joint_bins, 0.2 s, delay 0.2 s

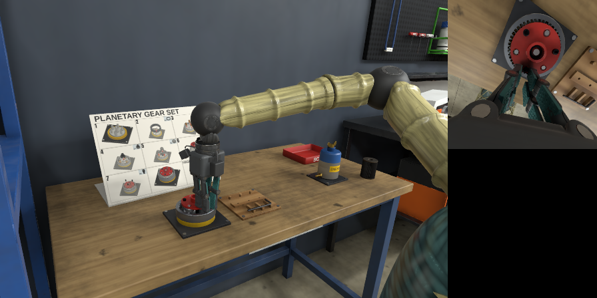R joints 121 30 68 106 -66 -78 -120, 690 -26 81, 1 0 -100, 15 -99 0, 14. Torso joints 469. Base. Camera 66 376 473, 77 -56 -31, -58 -81 3

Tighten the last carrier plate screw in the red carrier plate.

128 128 128 128 128 129 117 0 127 128 128 128
